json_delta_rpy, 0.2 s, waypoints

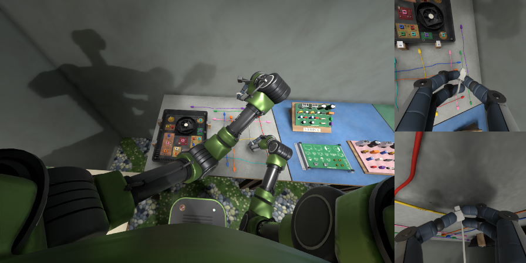R 511 -312 13, 34 42 -84, -78 62 0, 7, tips 0 -14 129, 12 10 131, -12 10 130. L 619 -181 314, 41 24 -88, 91 -22 36, 0, tips 0 11 147, 12 -9 144, -12 2 138. Base. Camera 102 2 792, 52 3 -85, 6 -100 0

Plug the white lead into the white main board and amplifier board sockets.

{"right": {"position": {"x": -0.1, "y": -0.1, "z": -0.5}, "grip": 0.16, "thumb": {"thumb_x": 0.0, "thumb_y": -6.0, "thumb_z": 1.0}, "index": {"index_x": 0.0, "index_y": 9.0, "index_z": 0.0}, "middle": {"middle_x": 0.0, "middle_y": 10.0, "middle_z": 1.0}}, "left": {"position": {"x": 0.3, "y": 0.2, "z": 0.6}, "rotation": {"roll": -0.1, "pitch": 0.1, "yaw": 0.0}, "thumb": {"thumb_x": 0.0, "thumb_y": -20.4, "thumb_z": -9.5}, "index": {"index_x": 0.0, "index_y": 23.6, "index_z": -13.9}, "middle": {"middle_x": 0.0, "middle_y": 3.1, "middle_z": -1.7}}, "base": {"forward": 0.0, "left": -0.1, "turn_left": 0.0}}
